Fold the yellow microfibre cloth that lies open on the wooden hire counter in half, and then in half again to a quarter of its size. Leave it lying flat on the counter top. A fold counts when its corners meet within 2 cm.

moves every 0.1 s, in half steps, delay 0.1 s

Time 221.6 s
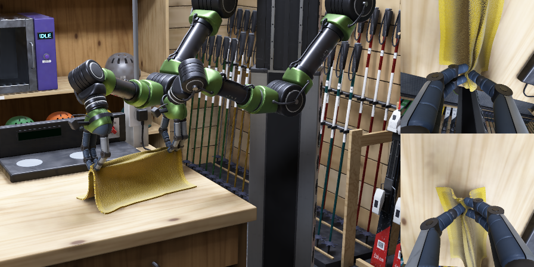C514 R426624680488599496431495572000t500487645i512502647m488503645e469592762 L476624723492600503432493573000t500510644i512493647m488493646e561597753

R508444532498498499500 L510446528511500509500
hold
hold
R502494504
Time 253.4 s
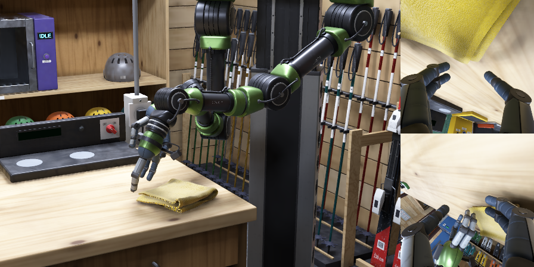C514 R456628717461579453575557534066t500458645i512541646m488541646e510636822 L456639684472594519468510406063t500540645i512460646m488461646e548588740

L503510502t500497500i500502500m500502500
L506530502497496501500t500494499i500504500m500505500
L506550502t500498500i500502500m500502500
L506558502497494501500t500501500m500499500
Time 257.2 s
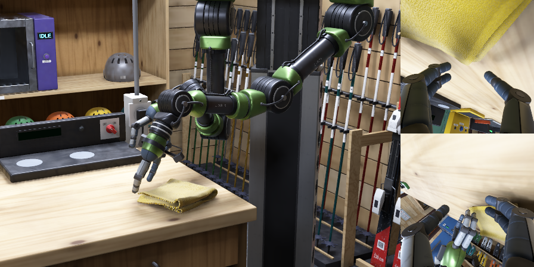C514 R456628717461579453575557534066t500458645i512541646m488541646e509636822 L456639684467592520472511405061t500540646i512463647m488463647e550591740

hold
hold
L504510505503470502500t500495500i500505500m500505500
L506522509508442503500
L508536510509426504500t500495500i500505500m500505500
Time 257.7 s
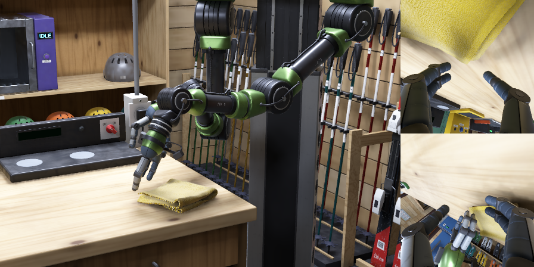C514 R456628716461579453575557534066t500458645i512541646m488541646e509636822 L456639684467593518474509404058t500538646i512463647m488463647e550592741

L506540509508430506500
L506546506505452503500t500492498i500506499m500506499
L505544503t500499500i500501500m500501500
L503532502
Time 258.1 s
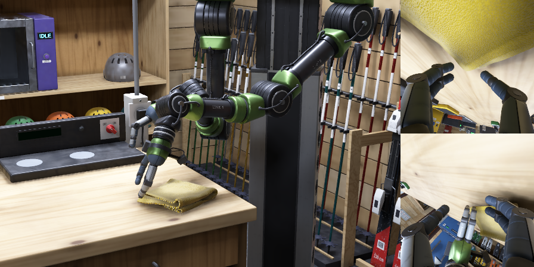C514 R456628717461579453575557534066t500458645i512541646m488541646e510636822 L457645685460591509510514402046t500532645i512469646m488469647e550595745

Lt500500501i500500501m500500501
L502506504500504500500i500501500m500501500
L500506507503508499500t500498500i500503500m500503500
L499504509506514499500t500495499i500505499m500505499
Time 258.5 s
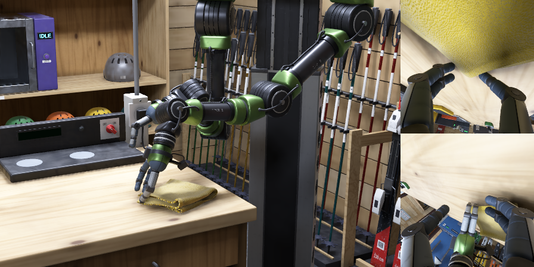C514 R456628717461579453575557534066t500458645i512541646m488541646e509636822 L457649685460591507514514402044t500530645i512470647m488469647e550595745

L496504509506516499500t500489497i500509498m500509498
L496504509506518499500t500482495i500513497m500513497
L496502509506520499500t500482494i500514496m500514496
L496500509506522499500t500487496i500511497m500511497
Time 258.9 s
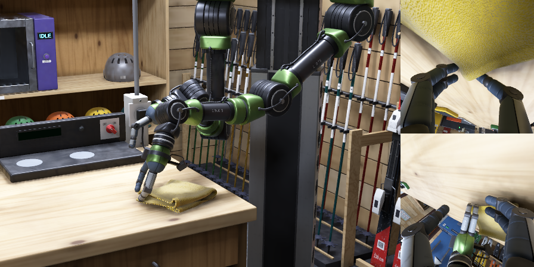C514 R456628716461579453575557534066t500458645i512541646m488541646e509636822 L456649686461591512507516402024t500520642i512478645m488478645e549594744

L499498509506522499500t500496501i500506500m500505500
L498496506503518499500t500502503i500501501m500500501
Lt500504503i500500501m500498502
Lt500504502i500499501m500498502
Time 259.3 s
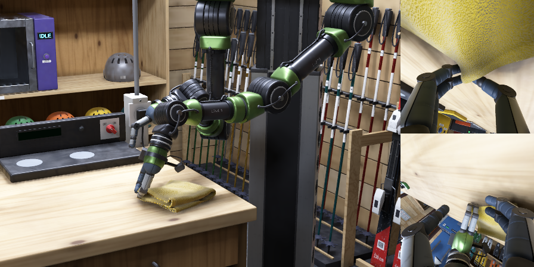C514 R456628716461579453575557534066t500458645i512541646m488541646e509636822 L455650687464591519496519402007t500510641i512486644m488487643e548591743

Lt500504502m500498502
Lt500504502i500498501m500498501
hold
Li500499501
Lt500503502i500499501m500499501
Lm500499501
hold
Lt500502501
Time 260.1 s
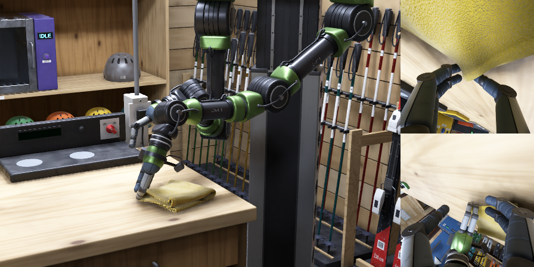C514 R456628717461579453575557534066t500458645i512541646m488541646e509636822 L455649687464591519494518402015t500515644i512483646m488483647e548591742

Li500501500
L504496501
L503492502
L503484502
L502476501
L500466500
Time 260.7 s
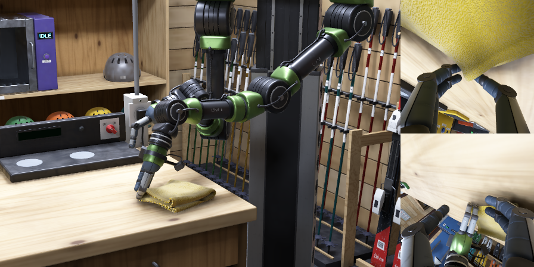C514 R456628716461579453575557534066t500458645i512541646m488541646e509636822 L455648687464591520494519402016t500516645i512483646m488483647e548591742

L500460500
L502452501t500502500i500498500m500499500
L505446503t500509500i500492500m500493500
L505456503t500514500i500487500m500488500
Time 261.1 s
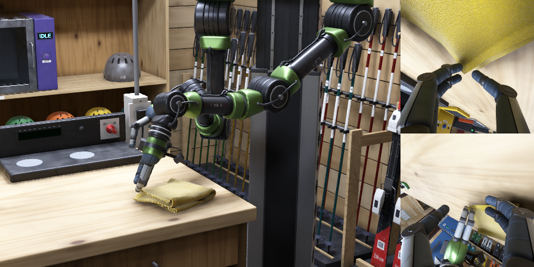C514 R456628716461579453575557534066t500458645i512541646m488541646e509636822 L455642687464591519494518402018t500518645i512482646m488482647e548591742

L505472503t500513500i500488500m500488500
hold
L503494502
hold
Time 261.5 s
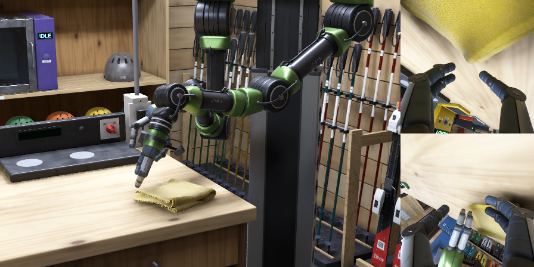C514 R456628716461579453575557534066t500458645i512541646m488541646e509636822 L455638687464591520494519402044t500532645i512470646m488470647e548591742

hold
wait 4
L527496511484518492500t500506500i500494500m500494500
L550494519468536486500t500510500i500490500m500490500
L573494527454552479500
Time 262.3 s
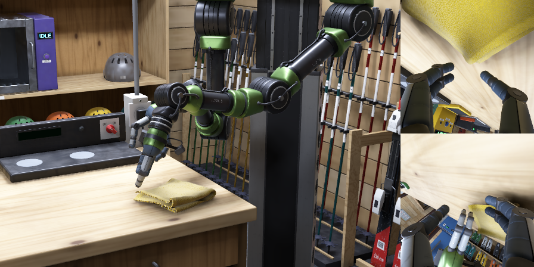C514 R456628716461579453575557534066t500458645i512541646m488541646e509636822 L457637688466593518490515402051t500535645i512466646m488467647e548592743

L581492530448558477500m500494500
L584494532445560478500
L581496530446558476500
L570508525453550481500
